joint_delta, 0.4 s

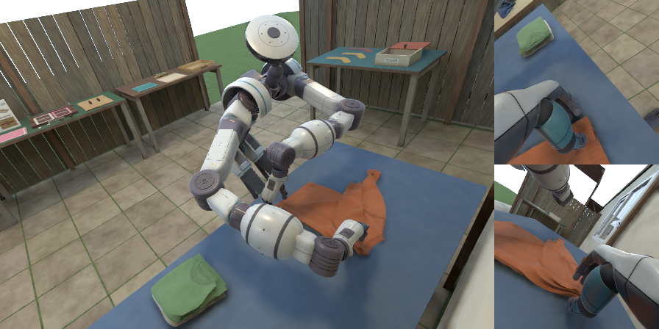R joints 70 72 -44 77 140 -74 -90, 676 -502 42, 11 41 -91, 23 88 42, 41, tips 22 27 153, 30 89 154, 6 89 154. L joints 109 -21 -92 91 77 -81 7, 352 -420 42, 10 40 -91, 23 88 42, 42, tips 22 -27 153, 30 -89 155, 6 -89 154. Torso joints 371. Base. Camera 787 -1140 828, -52 65 -56, 83 54 -15

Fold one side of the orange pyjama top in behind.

R516513505511482488528501t500500500i500501500m500500500 L507499522505503498502501t500500500i500499499m500499500 B500500500
